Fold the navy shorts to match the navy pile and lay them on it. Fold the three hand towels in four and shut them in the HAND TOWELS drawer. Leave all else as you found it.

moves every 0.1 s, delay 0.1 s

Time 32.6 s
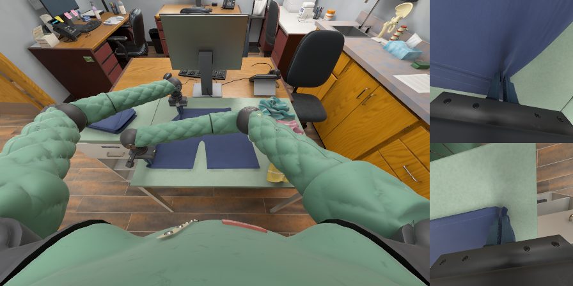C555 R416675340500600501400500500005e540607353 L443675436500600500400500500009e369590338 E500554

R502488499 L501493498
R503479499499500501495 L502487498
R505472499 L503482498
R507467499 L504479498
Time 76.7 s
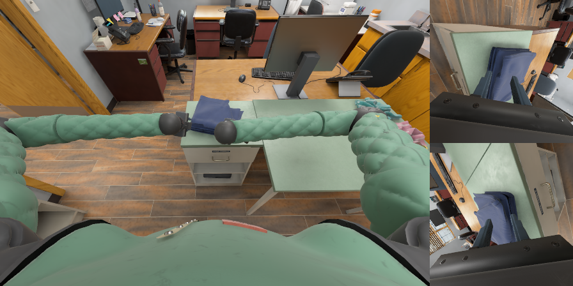C555 R522639370516574566483568428039e639592338 L467639380516574566517432572042e338581313 E500554

R521473495493500502500 L493473494493500502500
R520475496494500502500 L495475496494500501500
R516481497495500501500 L496480497496500501500
R512485498497500500500 L497485498497500501503
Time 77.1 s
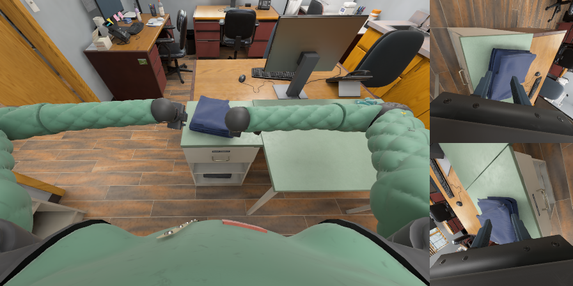C555 R530629368513580558481560422043e648585334 L464629378514580558518440578042e336573313 E500554

R506492499 L499492499
hold
hold
hold
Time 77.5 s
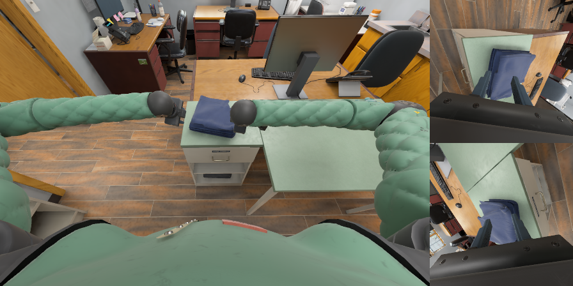C555 R533625368513582556481558421043e651582332 L463625378514582556519442580045e335571313 E500554

hold
hold
B500499500
B500496500
B500491500
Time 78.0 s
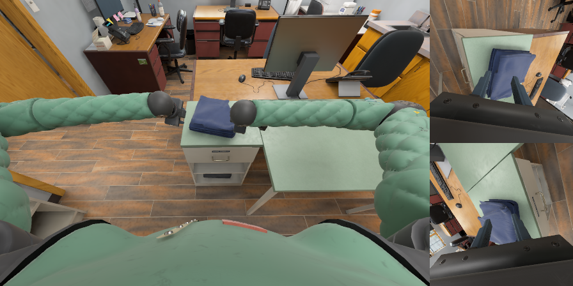C555 R533625368513582556481558421043e651582332 L463625378514582556519442579045e335571313 E500554

B500485501
B500480501
R503499498500500501500 B500475501
B500471500
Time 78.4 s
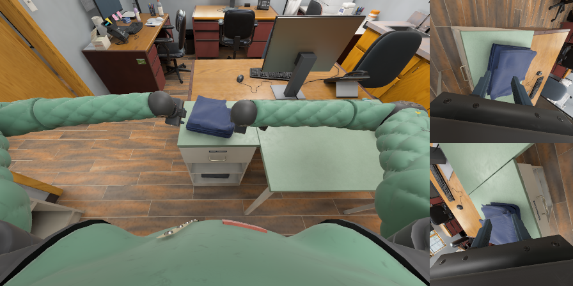C555 R534625368513582556481558421043e651582332 L464625378514582556519442579045e335571314 E500554

B499466501
B499461501
B499457501
B500453501
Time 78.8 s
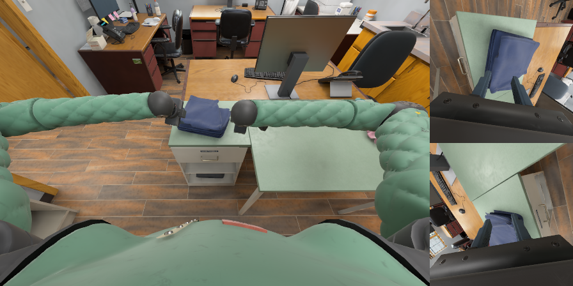C555 R533625368513582556481558421043e650582331 L464625378514582556519442579045e334571313 E500554

B500449501
R501499500 B500445501
B499442501
B499439501
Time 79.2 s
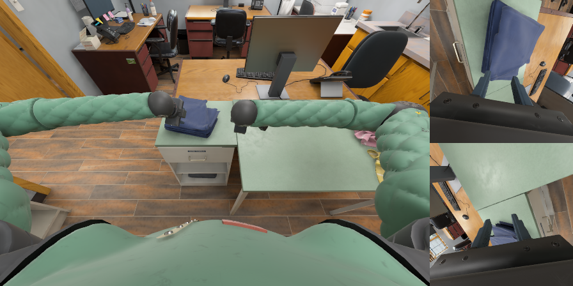C555 R533625368513582556481558420043e649582331 L464625378514582556519442580045e333571314 E500554

B499437501
B499434501
B499434501
B500430501
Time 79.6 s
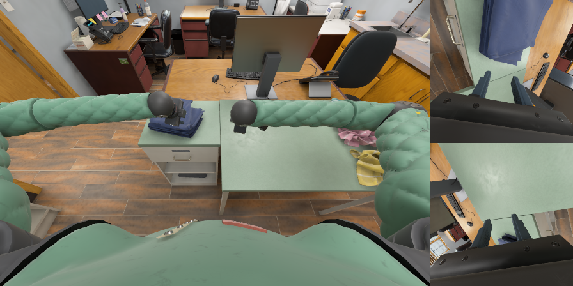C555 R533625368513582556481558421043e648582332 L463625378514582556519442579045e332571313 E500554

B500431502
B499430502
B499431501
B499428501
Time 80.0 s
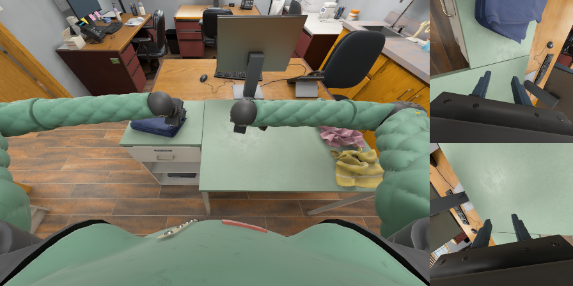C555 R533625368513582556481557420043e647582332 L463625378514582556519442580045e331571313 E500554

B500431501
B499430501
B499432501
B499433502
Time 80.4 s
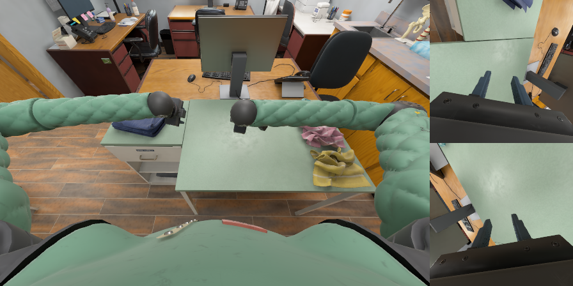C555 R533625368513582556481557420043e647582332 L463625378514582556519442580045e331571313 E500554

B500436502
B500436501
B499439501
B499443501
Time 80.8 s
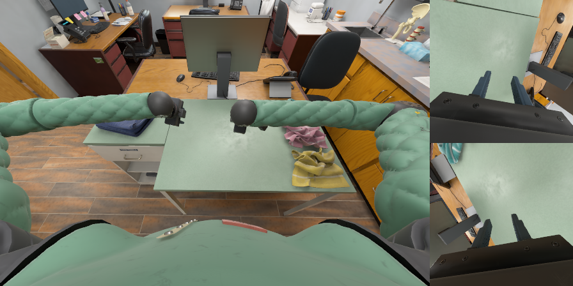C555 R533625368513582556481558421043e648582332 L463625378514582556519442580045e332571313 E500554

B500445501
B500450501
B499454501
B499457501
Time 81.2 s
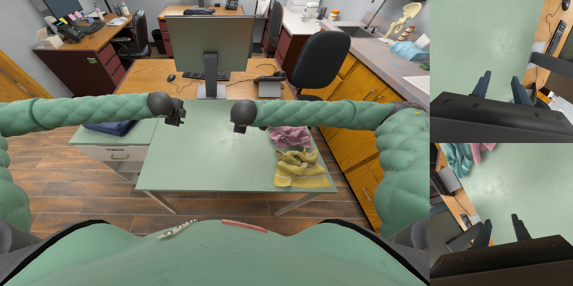C555 R533625368513582556481557420043e648582332 L463625378514582556519442580045e332571313 E500554

B500463501
B500465501
B500471501
B500476500
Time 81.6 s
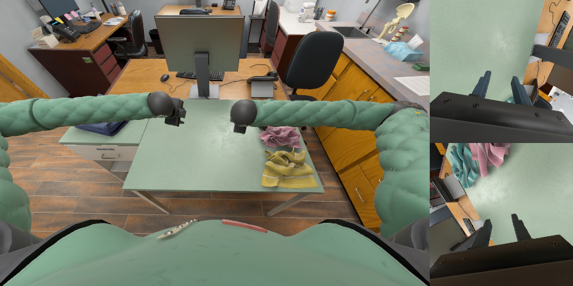C555 R533625368513582556481558421043e649582332 L463625378514582556519442580045e333571313 E500554

B500480500
B499485501
B499491501
hold
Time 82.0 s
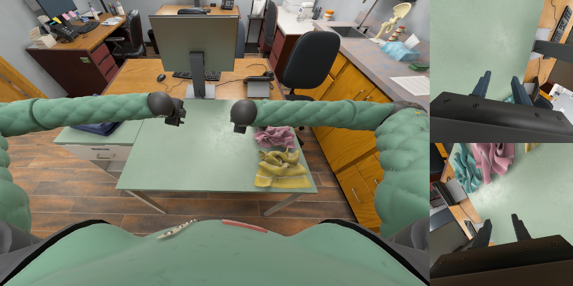C555 R533625368513582556481557420043e650582331 L463625378513582556519442580045e334571313 E500554

hold
hold
hold
hold
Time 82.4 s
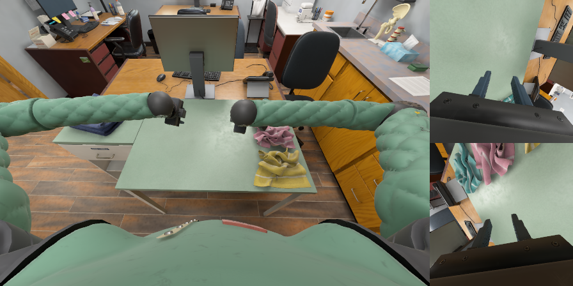C555 R533625368513582556481558421043e651582332 L463625378514582556519442580045e335571313 E500554

hold
R505499498498500500500 L491498498501499500500
R509499497496499501500 L479498497502499500500
R514499495495499501500 L466498495504498500500
